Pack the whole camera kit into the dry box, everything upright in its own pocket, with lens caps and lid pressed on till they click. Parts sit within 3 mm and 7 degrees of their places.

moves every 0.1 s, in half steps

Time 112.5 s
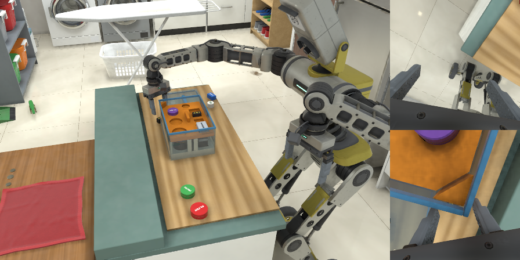C534 R458701584509599491425501433055e518646619 L570657435500600500448500586110e633627411

R500558500
R500538500
R500518500
hold
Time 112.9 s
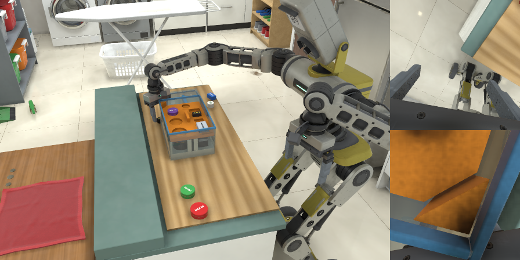C534 R458710584508599491426500433055e518650619 L570657435500600500448500586110e633627411

R500500500
R500500500500500500468
hold
hold
hold
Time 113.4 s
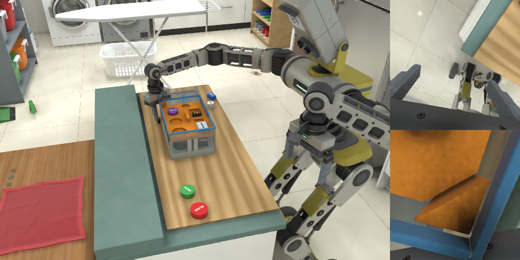C534 R458710584508599491426500433035e518650619 L570657434500600500448500586110e633627411

R500494500
R500472500
R500444500
R500416500e501462503 Le500500500
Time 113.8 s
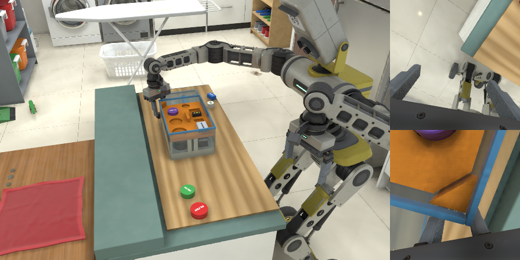C534 R458702584508599491425500433035e518648620 L570657435500600500448500586110e633627411

R500398500
R500392500
R501394498
R510404492500500500500
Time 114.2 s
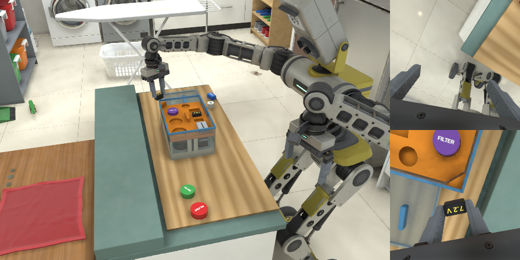C534 R458678584508599491425500433035e518638618 L570657434500600500448500586110e633627411

R522418481500504500500
R545450461500512500500
R566478441500522500500
R579498432500528500500
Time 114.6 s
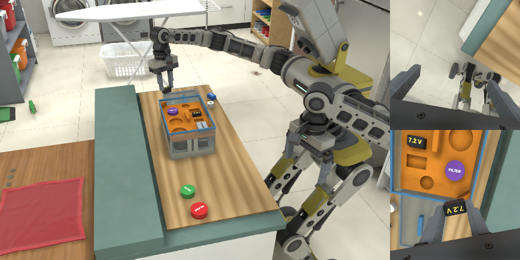C534 R467669576507599491420500440035e520635621 L570657435500600500448500586110e633627411

R583510430498530499500e513500523
R581518429498530499500
R581518429498530499500
R581520429498528499500
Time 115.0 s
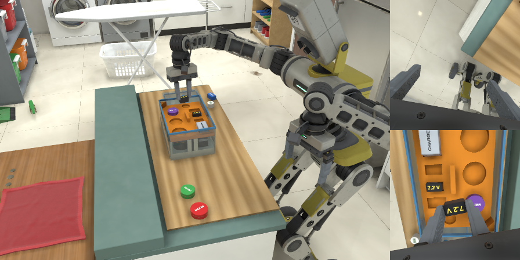C534 R487672559504599489407499462035e522635624 L570657434500600500448500586110e633627411

R578518434498526499500
R563516446499518497500
R545512461499510497500
R524506478
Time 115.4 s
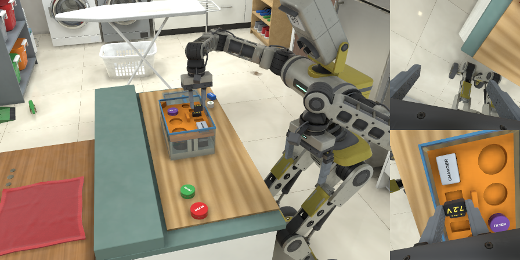C534 R499675548503599489404500473035e520635622 L570657434500600500448500586110e633627411

hold
hold
hold
R500520500500504500500
R500540500500508500500
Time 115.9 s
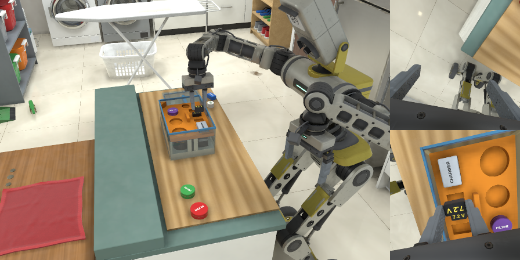C534 R500676548503599488404500474035e520636622 L570657434500600500448500586110e633627411

R500544500
R499538502
R500530500
R500522500
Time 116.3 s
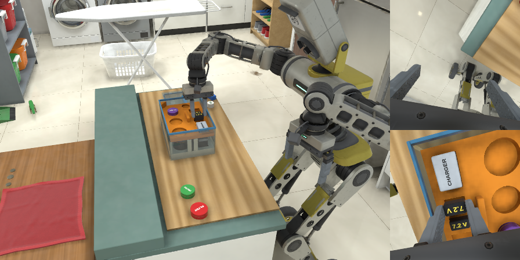C534 R500685548503599489403500477035e520639622 L570657435500600500448500586110e633627411

R500516500
R499514502e502498504
hold
R500502500
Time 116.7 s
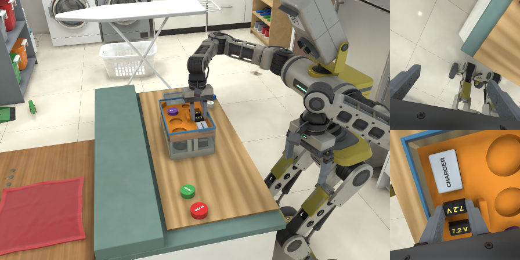C534 R500688548503599488403500477035e520639623 L570657434500600500448500586110e633627411

hold
hold
R500502500500502500510
R500502500500502500508
hold
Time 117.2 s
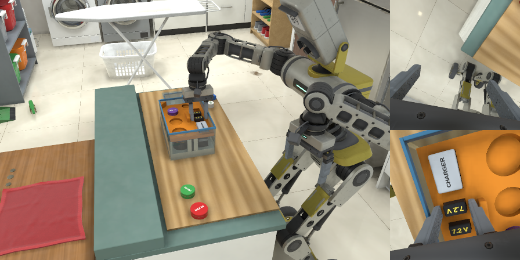C534 R500688548503599488403500478043e520639623 L570657434500600500448500586110e633627411

hold
R500484500
R500458500
R498444499
